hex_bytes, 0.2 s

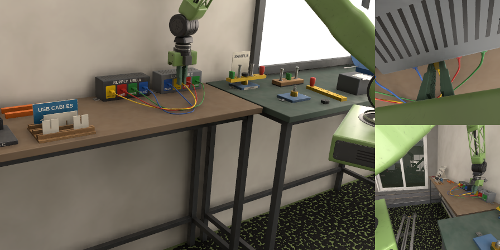R -1 454 1669, 1 100 0, 83 0 56, 11. Base. Camera 490, 2 35 94, 100 -5 0

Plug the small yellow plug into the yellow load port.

80D7FE80F800800800FFF800800800
